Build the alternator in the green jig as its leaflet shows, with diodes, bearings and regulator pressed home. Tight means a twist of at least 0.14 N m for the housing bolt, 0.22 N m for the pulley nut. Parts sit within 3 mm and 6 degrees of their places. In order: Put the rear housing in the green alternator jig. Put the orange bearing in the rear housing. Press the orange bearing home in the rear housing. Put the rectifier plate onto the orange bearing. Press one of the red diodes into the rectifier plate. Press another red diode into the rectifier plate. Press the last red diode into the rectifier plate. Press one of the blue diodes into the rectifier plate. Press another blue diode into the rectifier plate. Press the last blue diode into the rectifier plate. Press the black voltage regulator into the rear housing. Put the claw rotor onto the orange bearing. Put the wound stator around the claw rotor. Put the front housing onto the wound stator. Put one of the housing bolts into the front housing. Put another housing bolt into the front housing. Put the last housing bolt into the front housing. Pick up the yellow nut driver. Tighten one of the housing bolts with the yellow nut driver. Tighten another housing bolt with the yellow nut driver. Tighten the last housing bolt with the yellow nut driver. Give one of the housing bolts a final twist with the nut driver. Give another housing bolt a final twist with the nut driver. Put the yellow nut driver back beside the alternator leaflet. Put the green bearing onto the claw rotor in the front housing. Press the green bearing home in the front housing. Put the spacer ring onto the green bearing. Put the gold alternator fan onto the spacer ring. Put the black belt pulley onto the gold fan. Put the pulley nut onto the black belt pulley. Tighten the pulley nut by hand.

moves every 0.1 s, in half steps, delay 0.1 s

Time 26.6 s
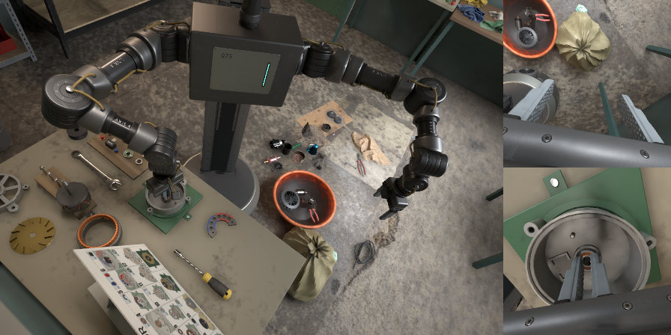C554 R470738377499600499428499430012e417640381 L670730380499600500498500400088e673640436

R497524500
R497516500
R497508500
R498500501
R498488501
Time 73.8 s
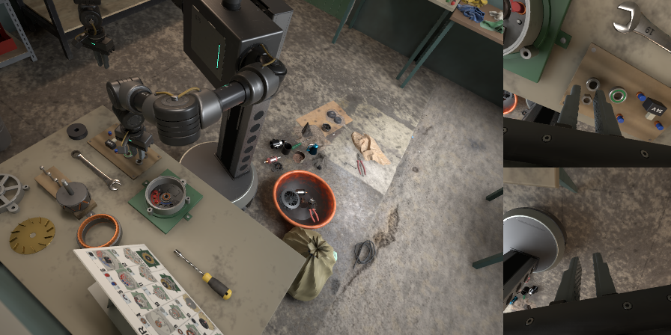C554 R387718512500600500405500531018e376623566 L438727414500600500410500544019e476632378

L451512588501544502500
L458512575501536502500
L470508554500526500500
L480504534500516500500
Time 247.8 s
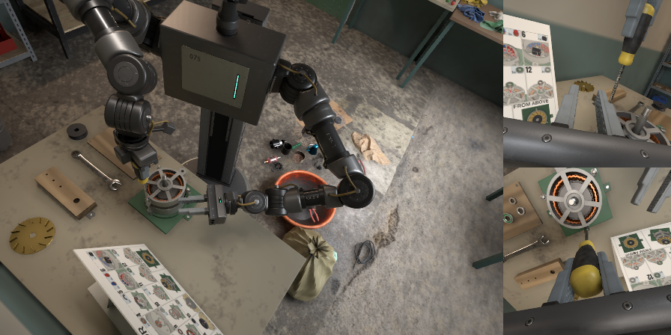C554 R458676361499600499570500429029e426579413 L484697348401500485485500599024e611672359

hold
R501498502499550498500
R501498502499598498500
R500498500499620498500
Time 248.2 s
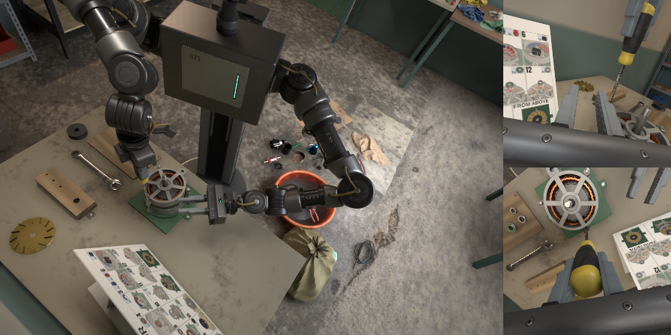C554 R458676361498600499542500409029e425581412 L484697348401500485485500599024e611672359

R498498501498622497500
R498500501498624497500
R500500500499624498500e483518487
R502500499499622498500
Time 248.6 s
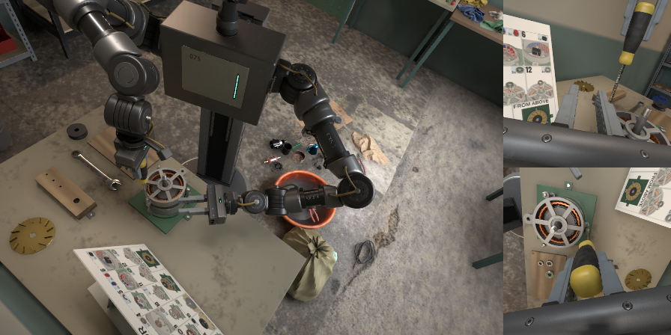C554 R458675361499600500457500410029e420585409 L484696348401500485485500599024e611672359

R503500500499624498500
R501500502499624498500
R500500500499624498500
R500500500499624498500e485520489
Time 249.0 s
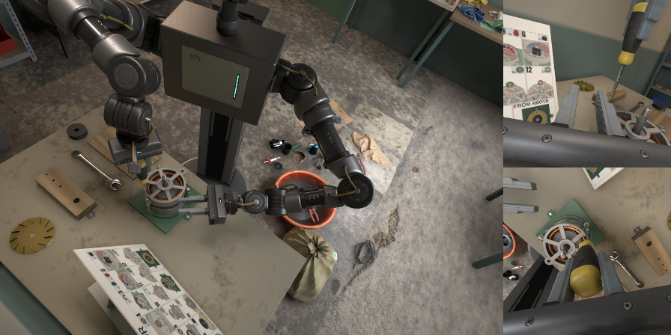C554 R458675362499600501403499476029e417589406 L484697348401500485485500599024e611672359

R502500499499622498500
R502500499499624498500
R502500499499622498500e496504498
R502500499499624498500
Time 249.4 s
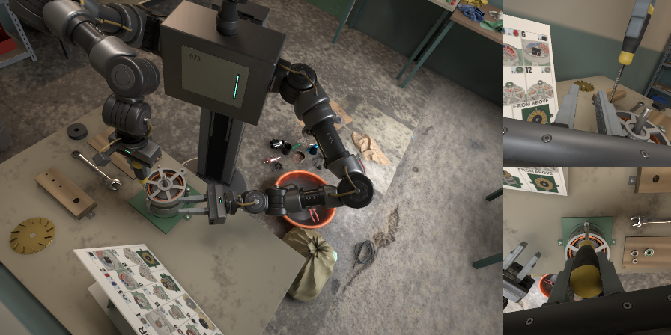C554 R458676361501600501427499568029e415592404 L484697348401500485485500599024e611672359

R503500500499624498500e500496503
R502500499500624500500
R502500499499624498500e498500501
R500500500499624498500e498498501
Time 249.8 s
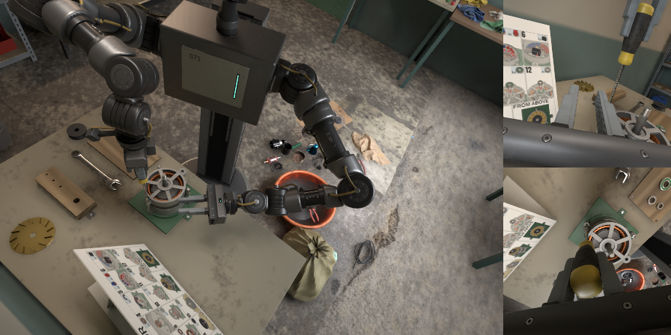C554 R459676361500600500496500600029e414593404 L484697348401500485485500599024e611672359

R500498500499624498500e497500500
R500498500499622498500e497500500
R500498500499624498500
R500498500499624498500e501498502
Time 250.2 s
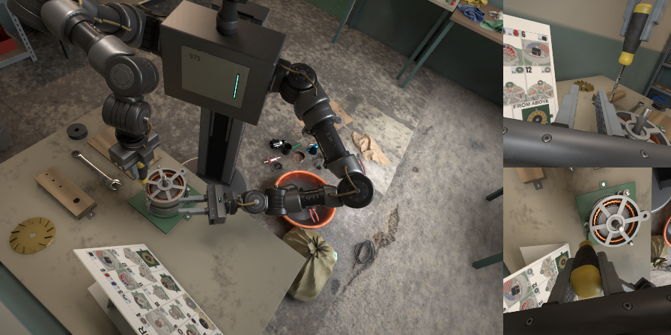C554 R459676361500600499575500566029e414593404 L484697348401500485485500599024e611672359

R500498500499616498500e504496502
R500498500499574498500
R500498500499530498500
hold
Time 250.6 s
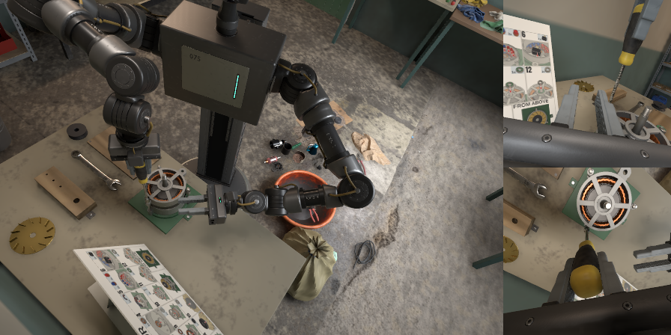C554 R458676361500600499599500517029e414593404 L484697348401500485485500599024e611672359

hold
hold
R503488500
R503476500500498500500
R503468500500490500500
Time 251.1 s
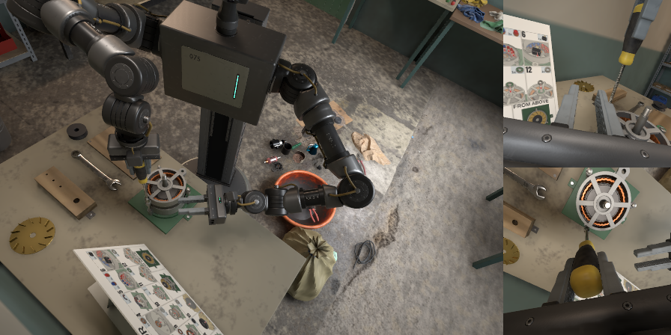C554 R459674361500600499599500517029e414592405 L484697348401500485485500599024e611672359

R504470502500478500500
R510482503500458500500
R514492505500438500500
R518498507501422502500e523480508
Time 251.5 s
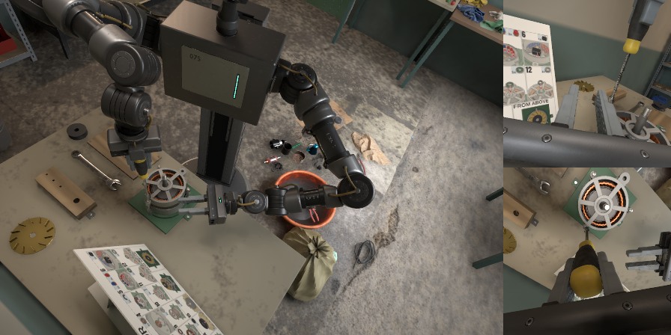C554 R460670362501600499592500538029e416589407 L484697348401500485485500599024e611672359

R520496507500410503500e527476510
R523496508498404501500e527478510
R523496508500404500500
R520496507500404500500
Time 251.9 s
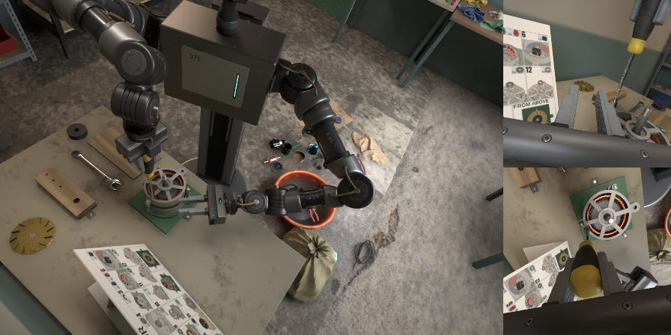C554 R464669363500600499551501586029e421584409 L484697348401500485485500599024e611672359

R520496507498404501500
R522496506500402503500e529480513
R523496508501402502500e532480514
R522496506501404502500e528480514
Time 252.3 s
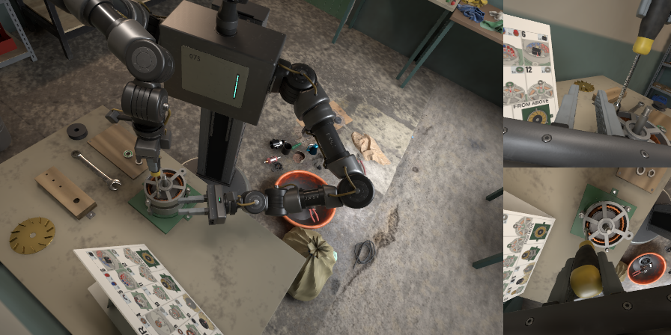C554 R469669364499600499484501599029e427581411 L484697348401500485485500599024e611672359

R520496507500404500500e525482514
R520496507500404500500
R520496507500402500500
R522496506498402501500
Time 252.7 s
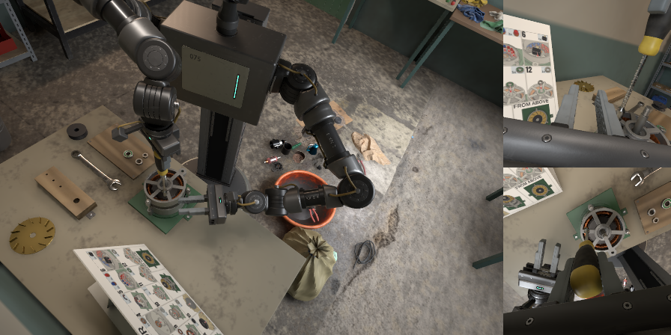C554 R474668366500600500419500558029e432577414 L484697348401500485485500599024e611672359

R522496506500404500500
R522496506501404502500e532482516
R522496509501402502500e536482518
R522496509500402500500e533484518
